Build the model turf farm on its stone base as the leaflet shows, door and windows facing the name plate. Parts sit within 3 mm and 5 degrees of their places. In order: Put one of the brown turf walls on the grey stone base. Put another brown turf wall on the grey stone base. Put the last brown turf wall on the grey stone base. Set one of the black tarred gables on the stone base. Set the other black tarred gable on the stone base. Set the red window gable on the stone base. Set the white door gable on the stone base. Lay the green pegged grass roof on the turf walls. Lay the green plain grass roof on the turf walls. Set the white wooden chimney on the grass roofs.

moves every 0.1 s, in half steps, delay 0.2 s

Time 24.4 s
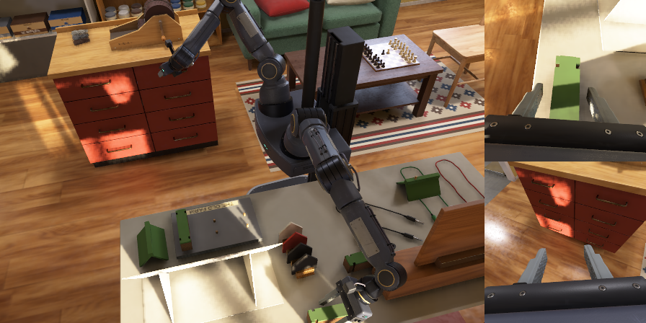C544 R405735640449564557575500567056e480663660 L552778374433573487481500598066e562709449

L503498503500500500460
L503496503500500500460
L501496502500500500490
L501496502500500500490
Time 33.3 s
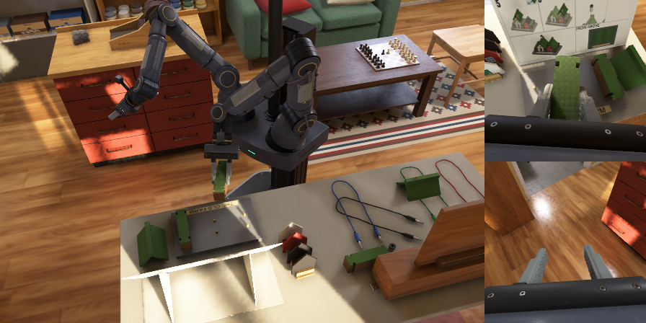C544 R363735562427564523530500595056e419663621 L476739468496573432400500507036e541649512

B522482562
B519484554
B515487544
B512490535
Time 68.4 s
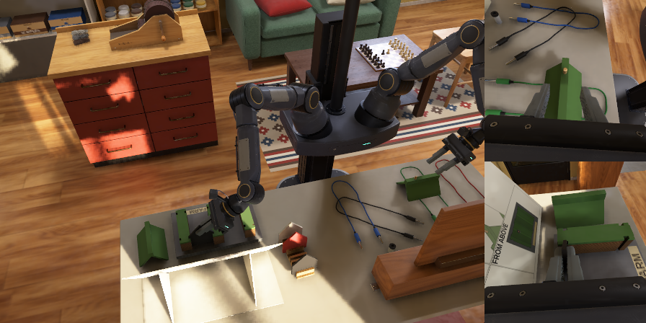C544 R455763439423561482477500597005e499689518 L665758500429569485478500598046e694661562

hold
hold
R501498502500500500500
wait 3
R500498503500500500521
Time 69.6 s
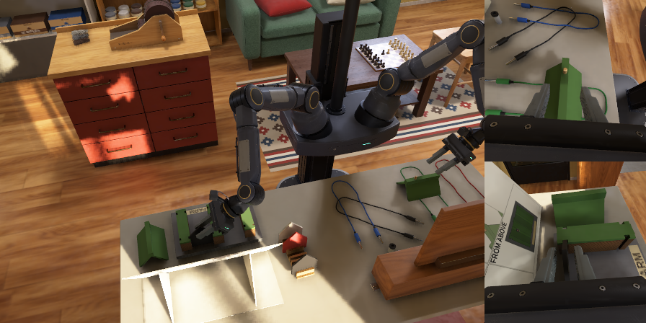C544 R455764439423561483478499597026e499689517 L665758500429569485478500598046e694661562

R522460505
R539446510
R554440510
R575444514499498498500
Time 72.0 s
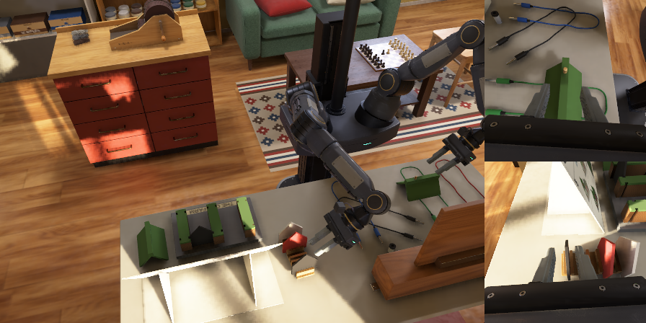C544 R546754415425562477470500596029e547698492 L665758500429569485478500598046e694661563

hold
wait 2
R497500503
R496500501
hold
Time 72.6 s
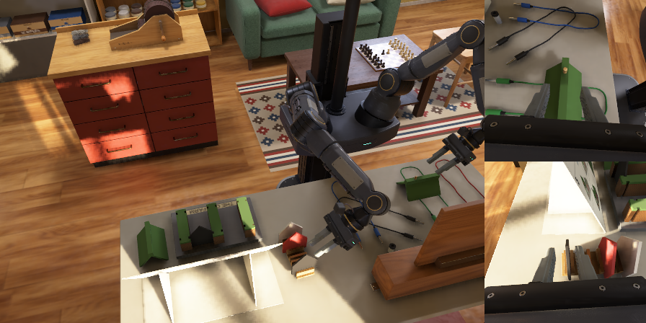C544 R546754415425562477470500595029e547699491 L665758500429569485478500598046e694661563

hold
hold
R488516502500502500500
R477532500500504500500
R472542497
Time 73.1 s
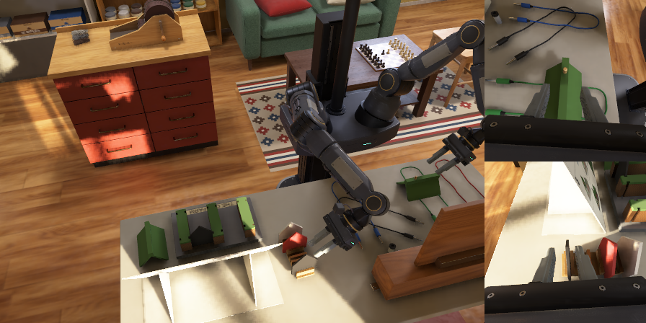C544 R546755414425562477470500595029e547699491 L665758500429569485478500598046e694661563

R473544496500502500500
R479538496
R487526500
R493512501
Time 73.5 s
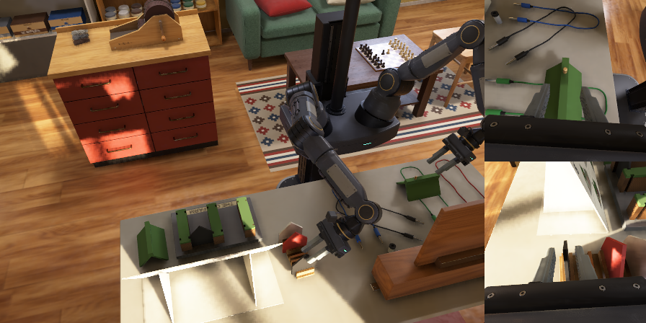C544 R540763413425562478472500596029e545704490 L665758500429569485478500598046e694661563

hold
hold
R500498503500500500471
hold
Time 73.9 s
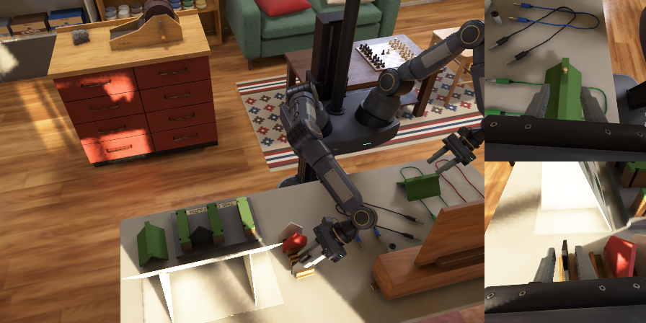C544 R538767413425562478472500596029e544706490 L665758500429569485478500598046e694661563

hold
hold
hold
hold
hold
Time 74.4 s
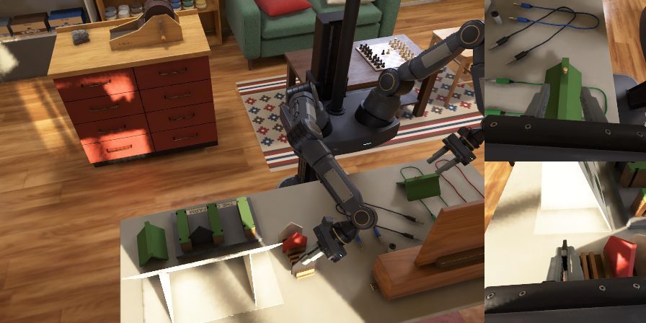C544 R538767413425562478472500596005e544706490 L665758500429569485478500598046e694661563

R500490503
R500478503
R500468503
R498464501
R498464501
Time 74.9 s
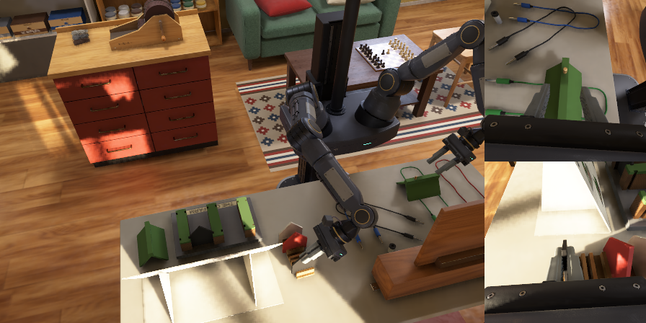C544 R538765413425562478472500596005e544704490 L665758500429569485478500598046e694661563

R500468503
R501482502
hold
hold
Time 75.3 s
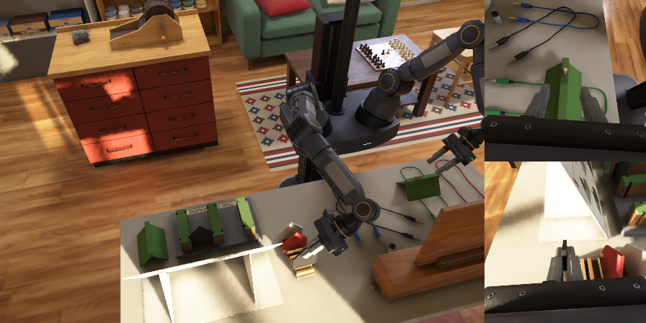C544 R538758413425562479472500596005e544701491 L665758500429569485478500598046e694661563

hold
R494476505
R491454508
R486436511
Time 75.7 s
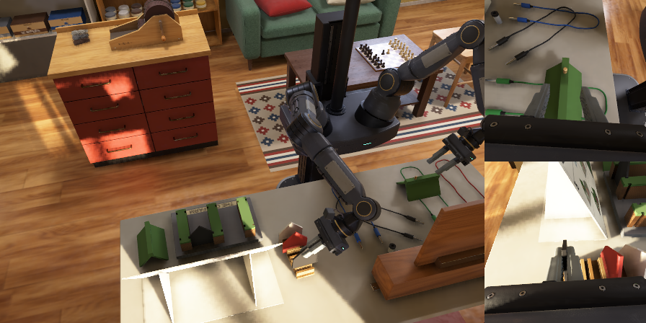C544 R538757413425562479472500596005e544701491 L665759500429569485478500598046e694661563

R478428515
R465420520500502500500
R453422528
R436434539500502500500
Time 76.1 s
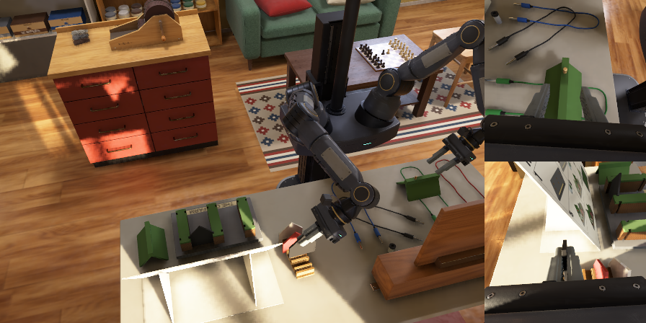C544 R535742415425562478472500596005e541693494 L665758501429569485478500598046e694661563

R424452546500504500500
R413470552
R412484553500502500500e434468548
R410494554500504500500
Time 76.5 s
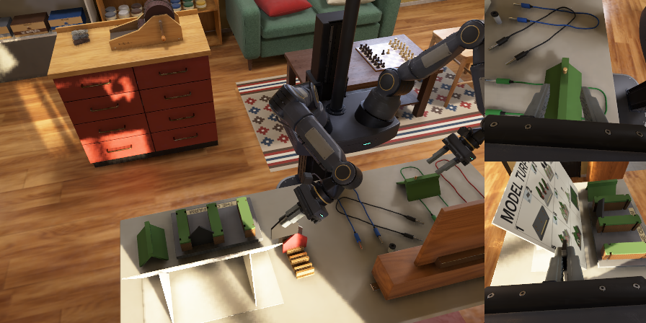C544 R520730423424562480474500597005e530682503 L665758501429569485478500598046e694661563

R410500551
R410508551
R418520551500502500500
R427538546500504500500
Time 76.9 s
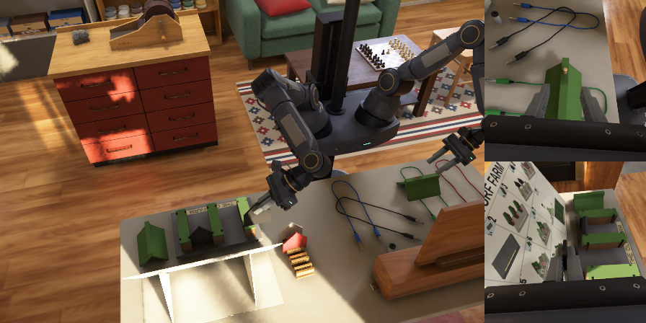C544 R500729435424562481476500597005e517674515 L665758500429569485478500598046e694661562

R438554537
R457560527
R472560520
R486550511
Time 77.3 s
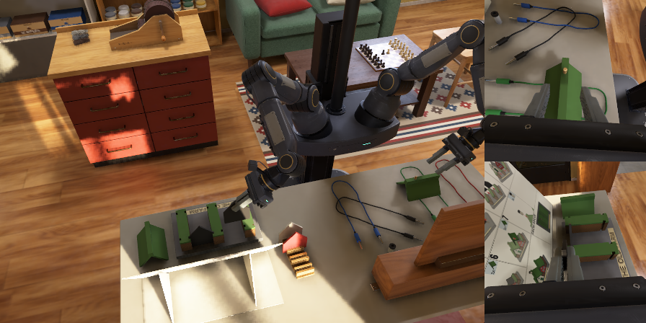C544 R485739443423562482478500597005e509672523 L665758500429569485478500598046e694661562

R492540506
R498520501
hold
hold
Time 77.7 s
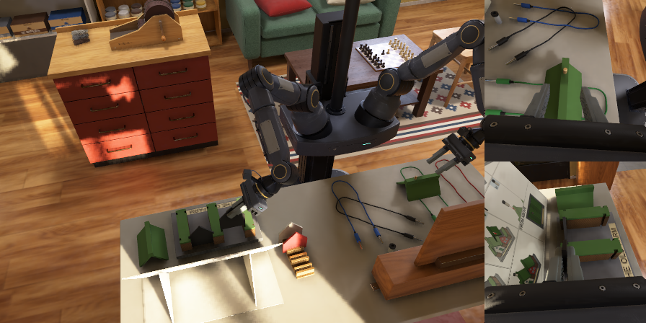C544 R482750445424562482478500597005e507675522 L665758500429569485478500598046e694661562

hold
hold
hold
R503498503
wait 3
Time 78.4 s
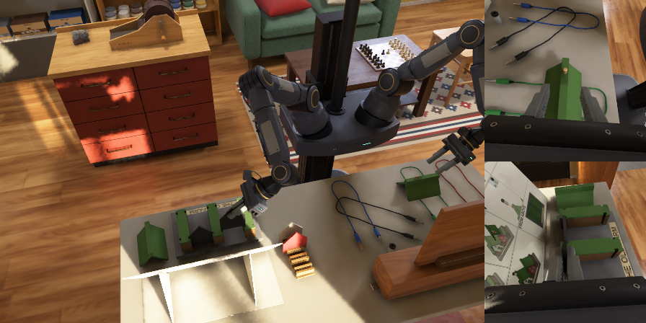C544 R482750445424562482478500597005e507675521 L665758500429569485478500598046e694661562

hold
R500502503
R500506503
R500510503
R501510502
R501508502
